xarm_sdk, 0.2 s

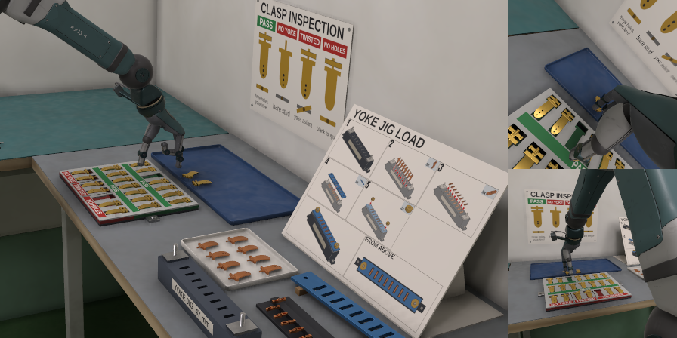R 322 -488 46, -9 18 -98, 44 -88 -20, 57, tips 15 -2 124, 15 96 125, 6 44 74. Base. Camera -1359 -509 672, 93 -11 -35, -10 -99 6
arm.set_servo_cartesian([321.8, -488.4, 46.3, -168.5, 0.0, 26.7])
arm.set_gripper_position(504)
arm.move_thumb(15.2, -2.2, 124.3)
arm.move_index(15.0, 95.9, 125.3)
arm.move_middle(6.2, 43.5, 74.1)
base.move(0.0, 0.0, 0.0)

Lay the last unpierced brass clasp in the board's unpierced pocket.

arm.set_servo_cartesian([325.0, -490.9, 41.3, -167.8, -0.1, 26.7])
arm.move_thumb(15.3, -2.5, 124.0)
arm.move_index(14.9, 95.8, 125.3)
arm.move_middle(6.2, 43.6, 73.4)
